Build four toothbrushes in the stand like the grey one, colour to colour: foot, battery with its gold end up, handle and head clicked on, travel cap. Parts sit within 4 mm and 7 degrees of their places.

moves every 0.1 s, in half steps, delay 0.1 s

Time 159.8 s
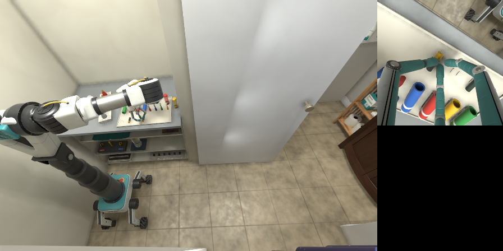C554 R385746445500599511400501497008t500488699i507511705m495503699e441628386

Rt500492500i498497497
Rt500491501
Rt500490501i496498497
Rt500491501i498499499
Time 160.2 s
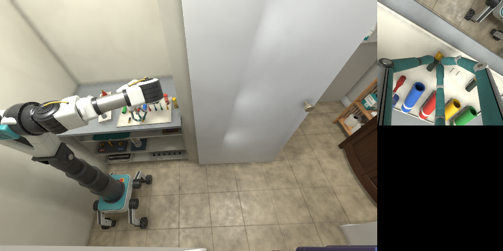C554 R385746445500599511400501497012t500478699i508504701m495503699e441628386

Rt500494500
hold
hold
hold
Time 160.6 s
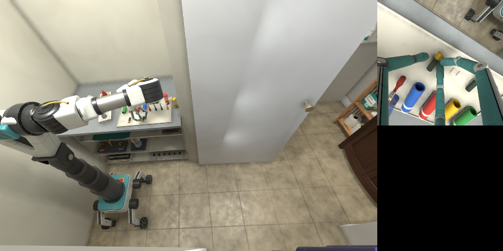C554 R385746445500599511400501497017t500469699i506503700m494503699e441628386

R492502497500506500500
R488506497500512500500
R488512497500514500500
R490518498500510500500
R495522498
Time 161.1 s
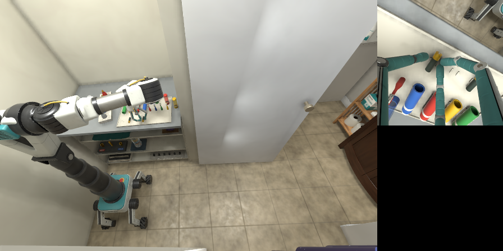C554 R384747445501599510400500502017t500469699i506503700m494503699e440629388

R497522497
R499516498
hold
hold
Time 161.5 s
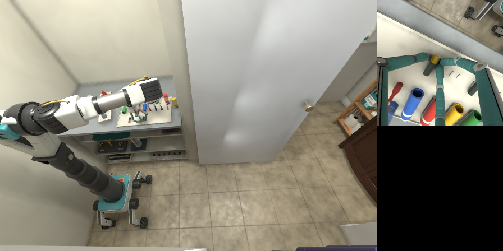C554 R383751445501599510400500504017t500469699i506503700m494503699e440630389

hold
R501498497
R502494499i499501501
hold
R501494497i499500501
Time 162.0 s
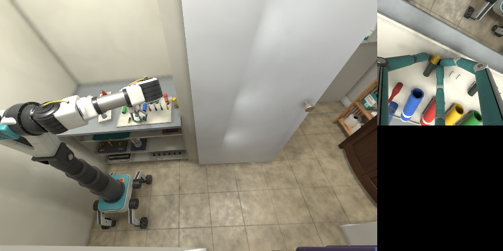C554 R384750445501599510400500504017t500469699i506504700m494503699e440630389

Ri499499500
Ri500499499
hold
hold
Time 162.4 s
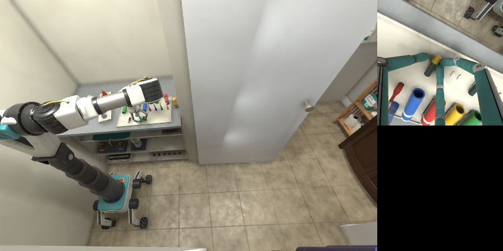C554 R384750445501599510400500504017t500469699i506503700m494503699e440630388

Rt500505502
hold
Rt500507501
Rt500509499
Rt500510499
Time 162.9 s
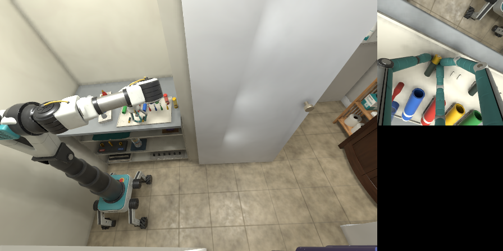C554 R384750445501599510400500504013t500475701i506503700m494503699e440630388

Rt500510499
Rt500510498
Rt500512497i499498499
Rt500513496i499496499m501498500
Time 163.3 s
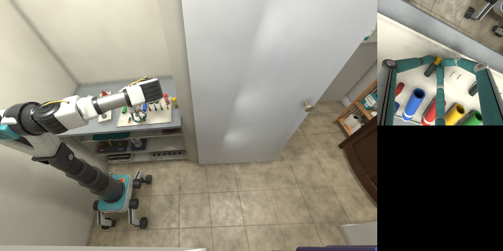C554 R384750445501599510400500504010t500481701i506505700m494504700e440630388

Rt500514496i498494499m501497500
Ri498491498m502494499
Rt500513496i497488498m502492499
hold
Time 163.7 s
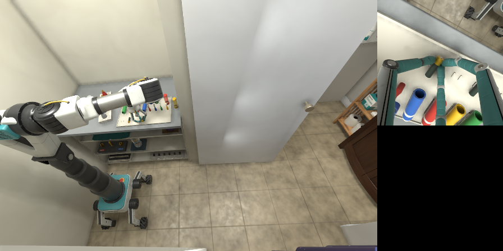C554 R384750445501599510400500504009t500483700i506506700m494505700e440630388

hold
R497486499
R497474499
R497462499
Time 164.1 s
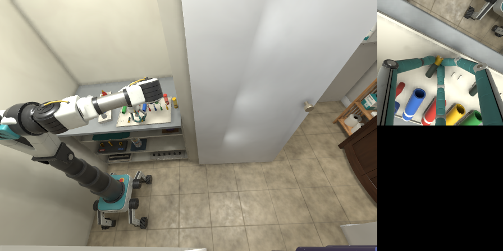C554 R384749445501599510400500504009t500483700i506505701m495505701e440629388

R498460496
R498470496
hold
hold
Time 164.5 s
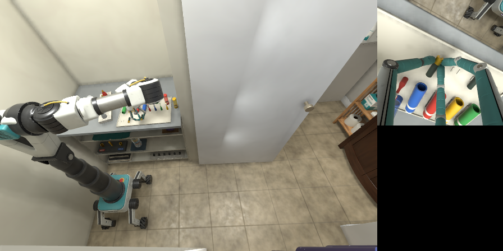C554 R384744445501599510400500504009t500483700i506505701m495505701e441628385

hold
hold
R490470502500508511500
R479444507499514522500
R461416515495524537500
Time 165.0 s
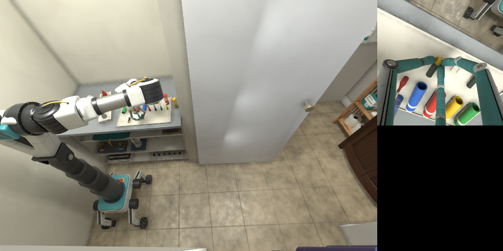C554 R383742445498599510400498506009t500483700i506505701m495505701e442628383

R446404522490532551500
R434402534481536561500
R426408539474536566500e502498495
R421420544470536570500e497502512
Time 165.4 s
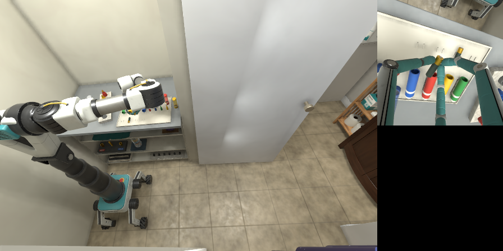C554 R373727448472596506407472524009t500483700i506505701m495505701e444627378

R420432546467536569500
R420444546467538569500
R420454546466538567500
R418462547464538566500
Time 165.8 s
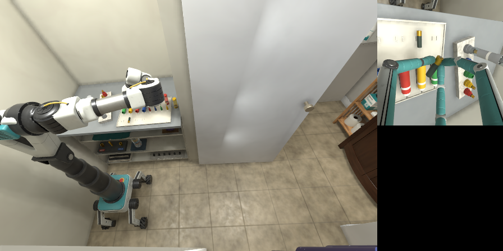C554 R360716455442582499427449546009t500483700i506505701m495505701e443628382

R417468550461538565500
R415476551460540563500
R412480552457542561500
R407488552455544557500
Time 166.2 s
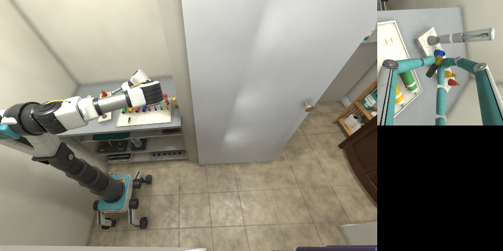C554 R345709463416555499460441570009t500483700i506505701m495505701e440634388

R402494554452544554500
R395506560450546550500
R391516561447546548500e461574539
R389532560448544541500
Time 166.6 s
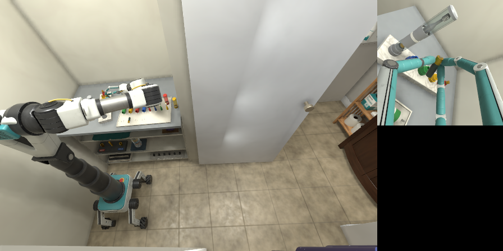C554 R326706475404525512501459591009t500483700i506505701m495505701e433647397

R390548557449542533500
R397570550455538527500
R410584538461532521500
R434584523473522514500
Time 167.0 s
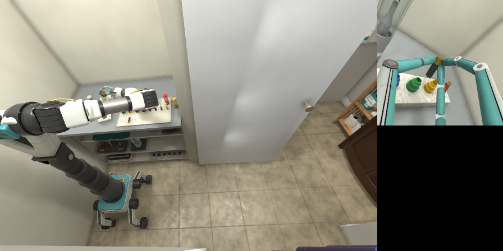C554 R309714486405512529528489595009t500483700i506505701m495505701e424662402

R457570510
R477544503
hold
hold
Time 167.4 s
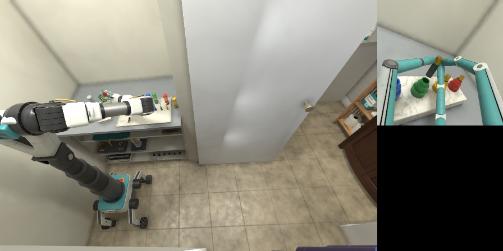C554 R302725489407510535535499594009t500483700i506505701m495505701e419670403

hold
hold
R499506498501500502500
R502514499502500504500
R502522499
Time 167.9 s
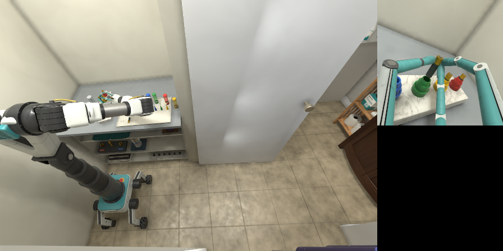C554 R302726489407509535535499594009t500483700i506505701m495505701e418671403

R499520498
hold
R497504497
hold
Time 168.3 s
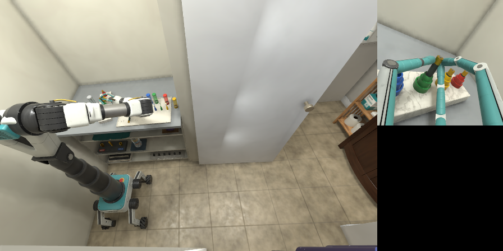C554 R303730489407508535535499594009t500483700i506505701m495505701e417672404

hold
R499508498
R499516498
R498526496
R497524497
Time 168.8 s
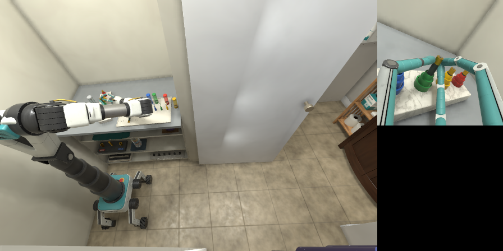C554 R303731489407508535535499594009t500483700i506505701m495505701e416674404

R497518499
hold
hold
hold
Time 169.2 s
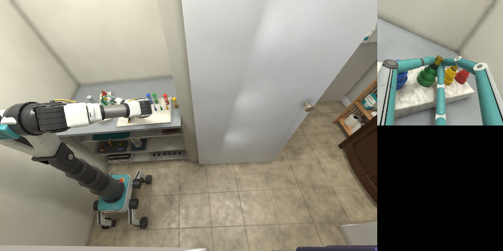C554 R303735489407508535535499594009t500483700i506505701m495505701e414675404

R498498496
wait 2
Rt500493499i499497498m500497498
Rt500495499i499496498m499496498
Rt500496498i499496497m498496498
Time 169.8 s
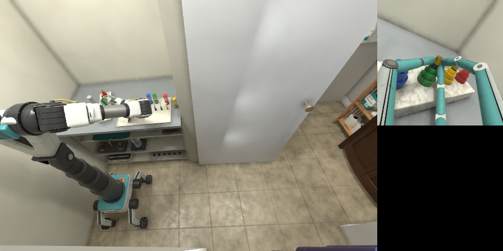C554 R303735489407508535535499594010t500479700i506503700m495503700e414675404

Rt500494499i498497498
Rt500492500i498499499m499499500
Rt500489501i498501500m499501501
Rt500494501i500502501m500502502
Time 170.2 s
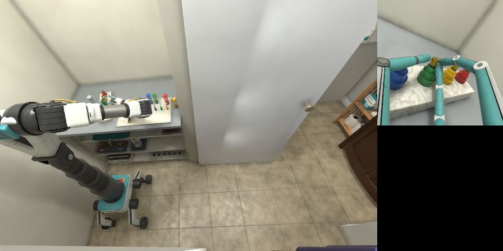C554 R303735489407508535535499594014t500472699i505501698m494502698e414675404

Rt500498501i500502501m501503502
Rt500501501m503502502
Rt500502500m502500500
hold
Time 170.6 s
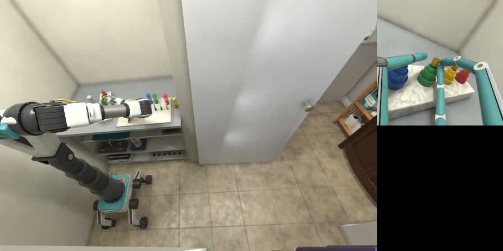C554 R303735489407508535535499594019t500467700i506503699m494505701e414675404

Rt500502499m500498498
hold
hold
hold
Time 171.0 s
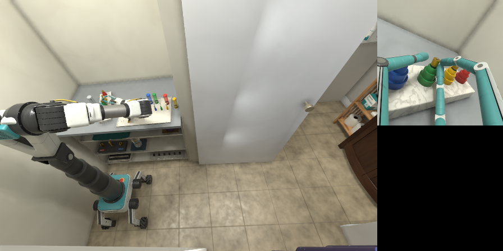C554 R303735489407508535535499594017t500469699i506503699m494503700e414675404

R517476495
R538452487503502497500
R563426474509506485500
R580414458517510469500
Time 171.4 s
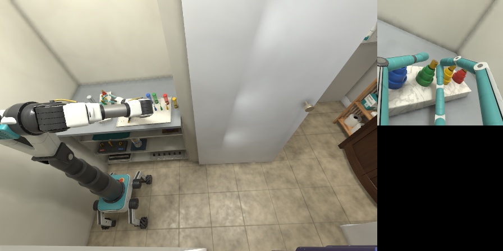C554 R306731488407509536536498593017t500469699i506503699m494503700e417673403

R591414444521510449500
R595422438522508436500
R582442444520504436500
R565462454515500445500
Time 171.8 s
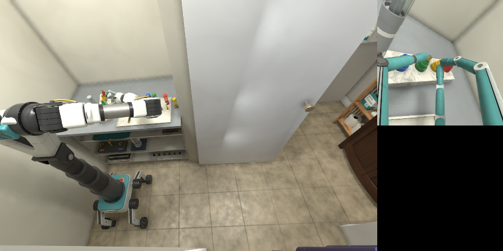C554 R324718479416533543536474590017t500469699i506503699m494503700e437653386

R551476462512498453500
R543482468510498458500
R534488472506496464500
R524492476505496472500
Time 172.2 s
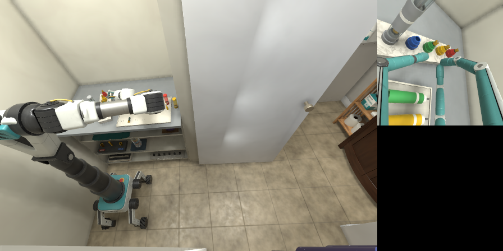C554 R332716474426549545528462588017t500469699i506503699m494503700e441642382

R520494480503496477500
R519496483501496478500
R516496482501496478500
R519494487504496479500
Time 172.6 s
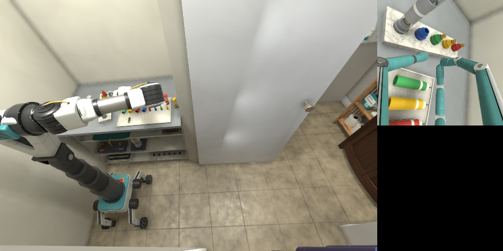C554 R336716471433559545520456588017t500469699i506503699m494503700e442629383

R518492492504498479500
R523496483502496475500e507472486
R534502463500488456500e508488468
R546512440496478436500e509498465
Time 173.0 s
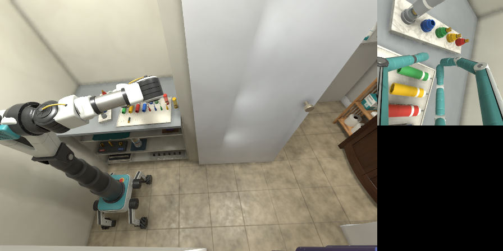C554 R341716470441567545512452587017t500469699i506503699m494503700e442624382

R555520426490468423500e506498484
R556528425485464421500e498498510
R554540430479462422500
R549552432474460426500
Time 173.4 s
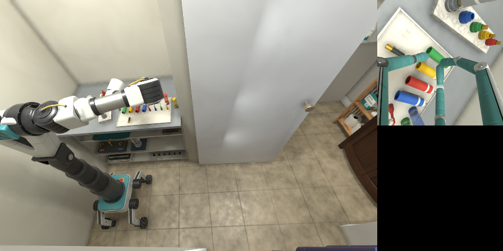C554 R353722457468589531476460589017t500469699i506503699m494503700e442623382

R540566437470460432500
R530576443471466440500
R518576457478476460500
R507564471488488477500
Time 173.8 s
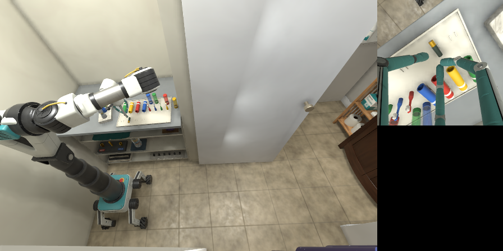C554 R360733447493599514451485586017t500469699i506503699m494503700e437621395

R502540484e505576487
hold
hold
hold
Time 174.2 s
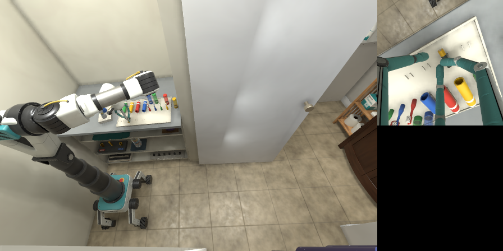C554 R361740444499599510447491584017t500469699i506503699m494503700e435629400

hold
R497498499t500502500i504502500
Rt500504502i505503499
Rt500504502i505503499
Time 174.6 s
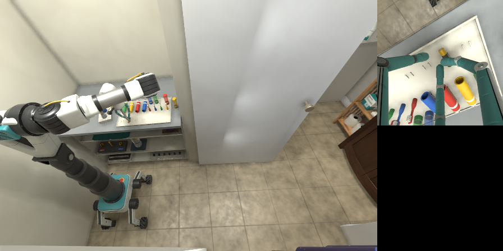C554 R361740445499599510447491584018t500471700i509505699m494503699e435631399

Rt500505502i506504500
Rt500508500i508504501
Rt500509499i508505500
Rt500510499i508504500
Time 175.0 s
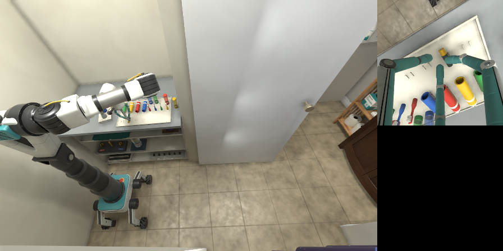C554 R361740445499599510447491584018t500478701i516509699m494503699e435631398

Rt500509499i508505500
Rt500509499i507504501
Rt500507499
hold
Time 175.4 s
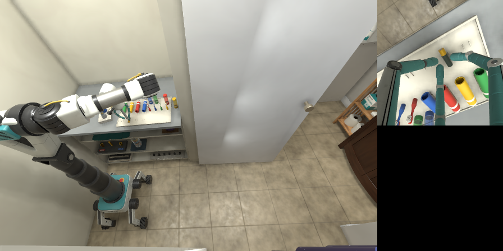C554 R361740445499599510447491584017t500492700i526515700m494503699e435631398

hold
hold
R500514500
R503530501
R502546499e500526496
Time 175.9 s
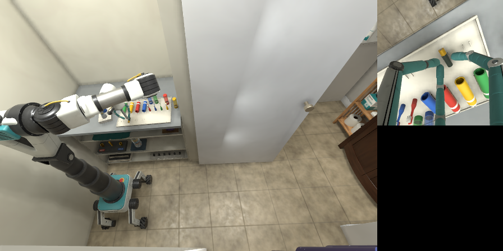C554 R361742445499599510447491584017t500493700i526515700m494503699e435632399

R500548500e499534494
R498544496
R499536498
R499522498
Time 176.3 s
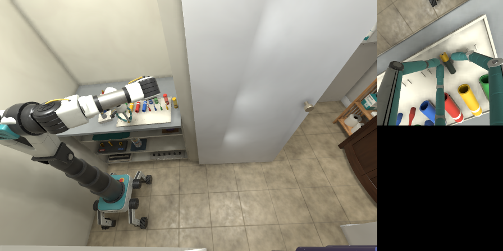C554 R362750445499599510447491584017t500493700i526515700m494503699e434637399

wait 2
Ri502501500
hold
Ri503501500
R495500498t500500501
R493496499i502500500
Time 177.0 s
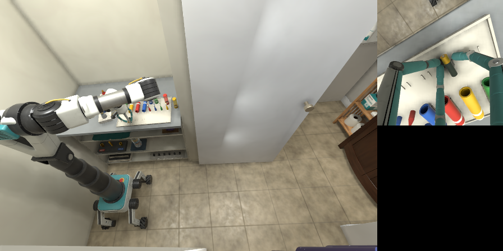C554 R362751445499599510447491584017t500494699i528516699m494504699e434637399

R491494500
R493494499i499499500
Ri498500500
hold
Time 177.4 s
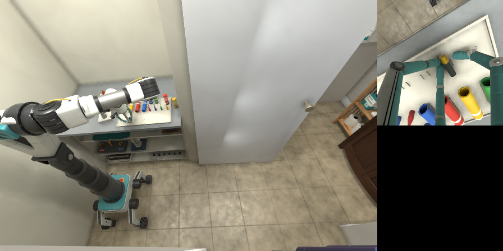C554 R361750445499599510447491584018t500493700i529516699m494504699e434637400

Rt500500499i499500500
hold
Ri493496500
Ri495497501
Ri494497501
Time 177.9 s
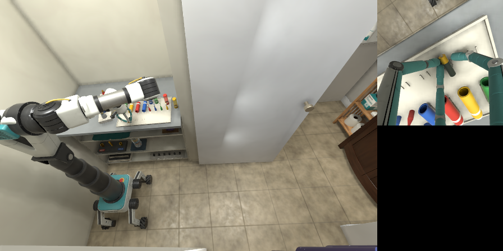C554 R361750445499599510447491584014t500493699i523513700m494504699e434637400

Ri494496501
Ri493496500
Ri492495499
Rt500501500i491495498
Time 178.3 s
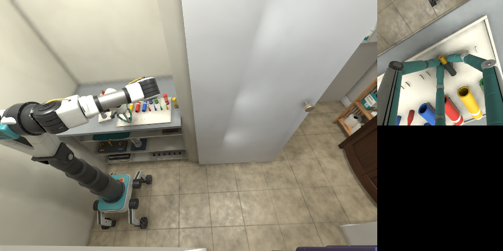C554 R361750445499599510447491584011t500493699i519511701m494504699e434637400

hold
Rt500502500
Rt500503500
Rt500504499
hold
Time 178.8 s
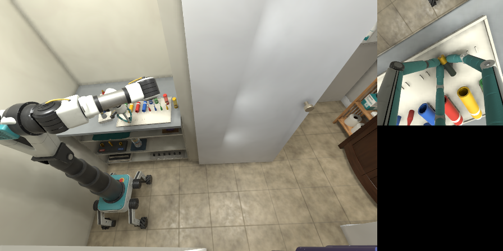C554 R361750445499599510447491584010t500494700i518510701m494503699e434637400

hold
R499486498
R499474498
R499462498
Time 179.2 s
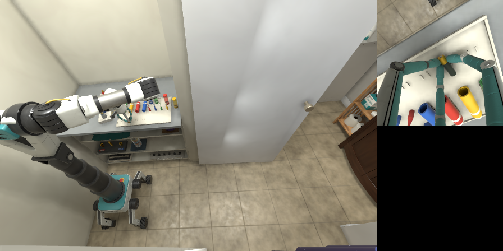C554 R361749445499599510447491584009t500494700i517510701m494504700e434637399

R497460497t500499500
R497470497t500499499m501499500
Rm502499500
Rt500502498
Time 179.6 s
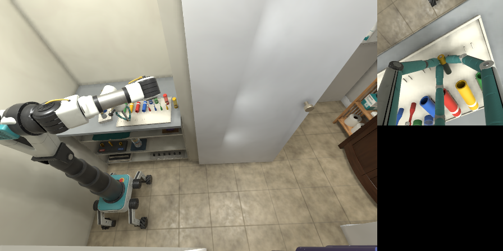C554 R361744445499599511447491584009t500492700i515509701m494502700e435635398

Rt500504499m504502499
Rt500505499
hold
R497484499
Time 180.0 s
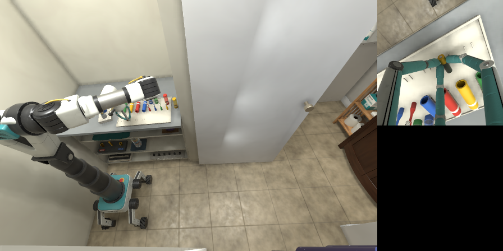C554 R361744445499599510447491584008t500494699i516510701m495504700e435635398

R497460497501502502500
R489432500500510509500t500498501m499498500
R476410504496522521500t500498501
R463400516493536534500
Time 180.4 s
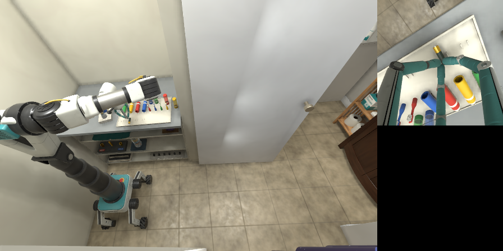C554 R360735445495599510452489587004t500494699i510506699m495504700e437632395

R449400529487548545500
R442408541483556551500e512464477
R435418551478558554500e505472491
R432428554473558553500
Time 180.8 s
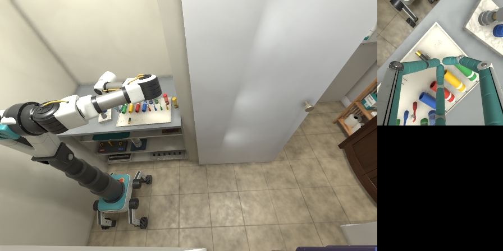C554 R349720451472596507482488598004t500493700i510506699m495504700e439626391

R430440555469556553500
R427450552464554553500
R424460551460552553500
R419470549455550551500
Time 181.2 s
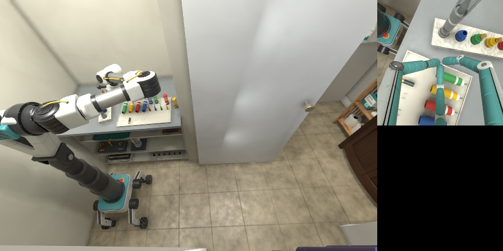C554 R336710460446584502515507599004t500493700i510506699m495504700e437625395

R413480550452548550500
R405496547449544549500
R399516543447540548500
R402544535444536547500e451566563
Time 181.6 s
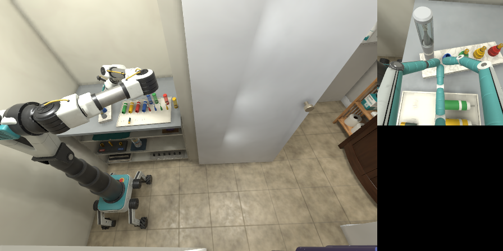C554 R320708468425566498532541585004t500493700i510506699m495504700e432630404

R411576526443532545500e446588557
R432594515453526538500
R457596506467516525500
R478574499482510514500
